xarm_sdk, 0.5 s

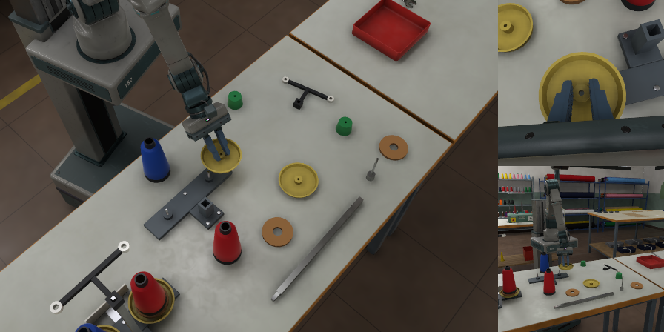R 508 -143 88, 55 -26 -79, -43 -90 0, 20. Base. Camera 911 -770 1264, -23 46 -86, 89 46 0
arm.set_servo_cartesian([508.3, -143.3, 88.2, -179.8, -37.4, -25.7])
arm.set_gripper_position(151)
base.move(0.0, 0.0, 0.0)

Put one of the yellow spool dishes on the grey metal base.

arm.set_servo_cartesian([494.3, -189.6, 80.8, -179.9, -37.5, -29.0])
arm.set_gripper_position(0)
